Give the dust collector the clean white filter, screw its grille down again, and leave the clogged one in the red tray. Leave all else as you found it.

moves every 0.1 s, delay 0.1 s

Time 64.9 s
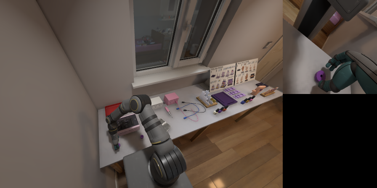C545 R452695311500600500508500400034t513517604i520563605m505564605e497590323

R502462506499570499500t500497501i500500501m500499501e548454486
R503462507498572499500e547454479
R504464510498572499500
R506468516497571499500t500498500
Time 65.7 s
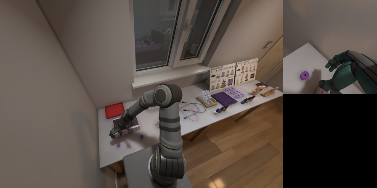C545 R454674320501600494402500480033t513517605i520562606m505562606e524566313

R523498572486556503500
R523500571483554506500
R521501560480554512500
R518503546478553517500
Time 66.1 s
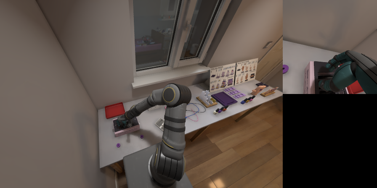C545 R460673340492598482409500541033t513517605i520562606m505562606e532568313

R514504528478550521500
R510502516480546524500e606604502
R507498509485538523500e591609489
R504495507491530519500
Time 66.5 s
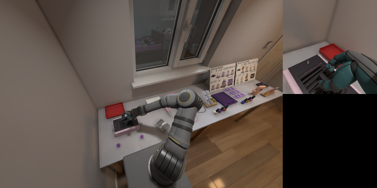C545 R464675350461588472443501582033t513517605i520562606m505562606e555586318

R502496506496519513500
hold
hold
hold
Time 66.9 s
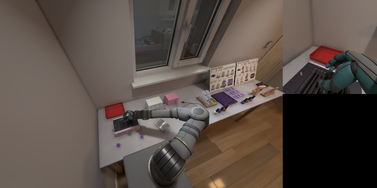C545 R465673353440577479467500594033t513517605i520562606m505562606e571610313

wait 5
R500500500
hold
hold
R500509499
R500518499
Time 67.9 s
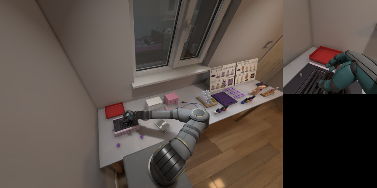C545 R464673353439577480468500595033t513517605i520562606m505562606e572611312

R500523499
R500523500t500503500i500495500m500497500
R500520500t500506500i500493500m500494500
R500518500i500493500
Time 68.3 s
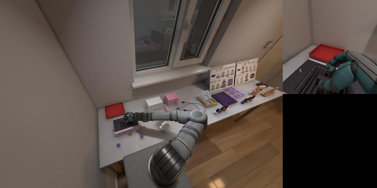C545 R464679352439577480468500595032t513517605i520561606m505562606e572616313

Rt500505500i500493500m500494500
R500507500t500504500i500493500m500494500
Rt500504500i500493500m500494500
R500501500t500504500i500492499m500494500
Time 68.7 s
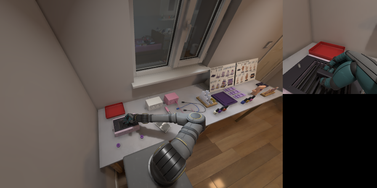C545 R464684352439577480468500595018t513523605i520553606m505554606e572620313

Rt500505500i500497499m500494500
Rt500505500m500499500
Rt500505498i499494498m500497498
Rt501513495i498489496m499492495
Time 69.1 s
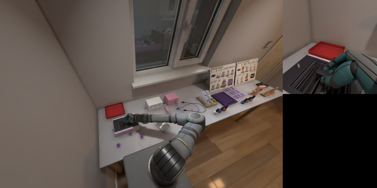C545 R464684352439577480468500595011t513527605i521550606m506550606e572620312

Rt502521491i497484494m499488493
Rt502523491i496484494m499487494
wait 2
R500493500
R500487500e502491499
R500480500
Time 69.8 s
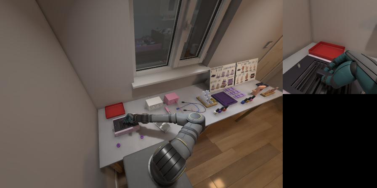C545 R464684352439577480468500595008t512528604i518549606m505549605e572620312

R502477501499502500500
R510478506499508500500
R521481514500517500500
R534487522500528500500e520525472
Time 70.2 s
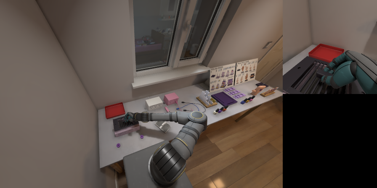C545 R465678353439577480470500595008t512528604i518549606m505549605e573616312

R544492529500537500500e522538466
R550496534500543500500
R553498537500546500500
R554499538501547500500e502521489
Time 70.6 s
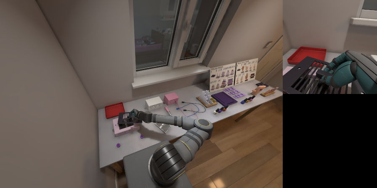C545 R476675361436577501502501600008t512528604i518549606m505548605e578624303

R554500537501547500500e497513499
R551504536501545500500e494503509
R545511532501541500500e490505514
R534526525501531500500e488507515
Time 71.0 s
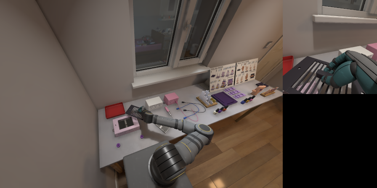C545 R493675373444577531549501587008t512528604i518549606m505548605e579630301

R523541517501521500500e486505517
R513552510500512499500
R506555504e487506515
R502548501e488504514
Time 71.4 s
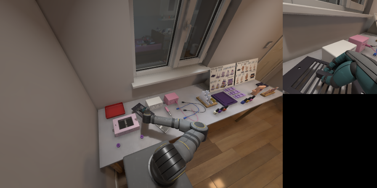C545 R503685379454576546571500570008t512528604i518549606m505548605e575631305

R500537500e490503511
R500526500500500500500
R500518500t502518493i499489496m499492496
R500511500t501506498i500496499m500497499
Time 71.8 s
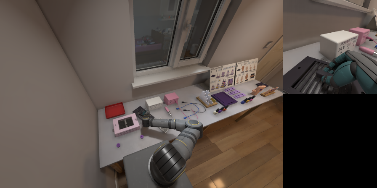C545 R503698380456577547573500569008t512528604i518549606m505548605e572633309

R501506500t500499500i500501500m500501500
Rt500499500
Rt500499500i499502500m500502500
Rt500498500i499502500m500502500
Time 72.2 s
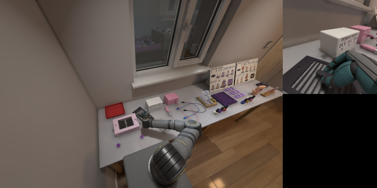C545 R503701380456577547572500569012t512525605i519550606m505550606e571634309

Rt500495500i499507500m500506500
R500500501t501491500i501511500m500510500
Rt501494500i502509499
Ri502505499
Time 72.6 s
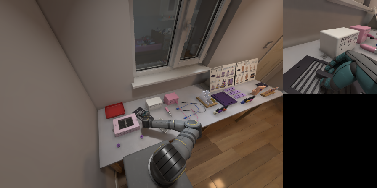C545 R503701380456577547572500569026t512519605i518558606m505557606e571634309

hold
R500495500
R500485500500499500500
R499473500498492497500
R498462501494478493500e513453498
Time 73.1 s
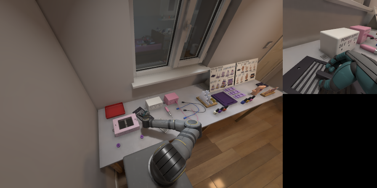C545 R503700380456577546572500569031t513517605i520561605m505561606e572633309

R497456501491463487500
R495451500490449481500
R489451497491441477500e485390501
R482457491494437475500e461387505
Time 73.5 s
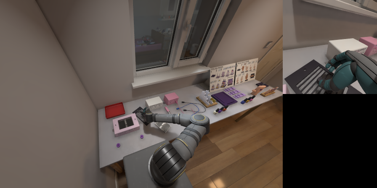C545 R502688380453584527549499587031t513517605i520561605m505561606e575615309

R472465486498436474500e440397507
R464476480503435474500e425412509
R457485475508435475500e421433507
R454491472512435477500
